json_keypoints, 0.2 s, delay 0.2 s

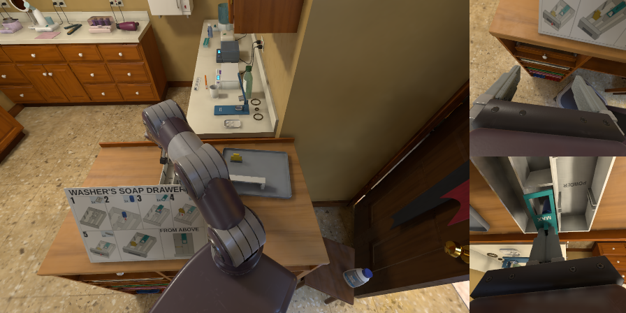R 541 -445 83, 11 -43 -89, 82 55 -17, 5. L 333 193 136, 47 -45 -75, -77 -63 -11, 94. Base. Head -57 51. Camera -16 -64 791, 35 -53 -77, -84 -55 0
{"right": {"points": [528.0, -393.1, 190.0, 530.9, -451.9, 84.7, 551.1, -438.2, 80.5]}, "left": {"points": [276.2, 247.5, 226.6, 289.1, 157.2, 130.0, 376.9, 228.9, 142.0]}, "base": [0.0, 0.0, 0.000], "head": [-0.990, 0.885]}

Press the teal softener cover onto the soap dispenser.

{"right": {"points": [527.7, -392.0, 183.0, 533.1, -448.5, 76.8, 549.4, -437.4, 73.6]}, "left": {"points": [276.1, 247.5, 226.5, 289.2, 157.1, 130.0, 377.0, 228.8, 142.0]}, "base": [0.1, -0.1, 0.000]}
